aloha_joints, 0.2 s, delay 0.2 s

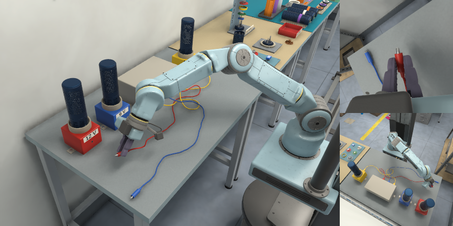R joints -32 52 44 62 -33 47 -19, 470 617 85, 6 61 -79, 94 -29 -15, 11. Torso joints 319. Camera -22 1079 773, 45 -64 -63, -81 -59 3
[-0.559, 0.911, 0.760, 1.089, -0.584, 0.825, -0.323, 0.16, 0.319]

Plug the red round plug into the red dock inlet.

[-0.592, 0.846, 0.639, 1.134, -0.528, 0.700, 0.014, 0.00, 0.319]
